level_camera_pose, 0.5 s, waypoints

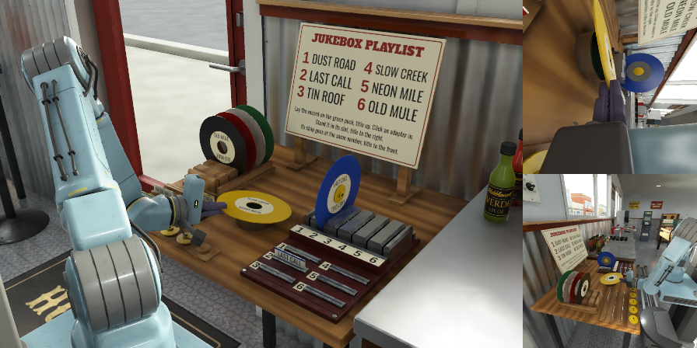R -108 586 1030, 87 21 44, 18 -98 10, 1. Base. Camera 647, -1 44 90, 100 3 0
R473646508587521544518402510001 B500500500

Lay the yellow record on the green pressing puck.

R473647507587521544518402510024
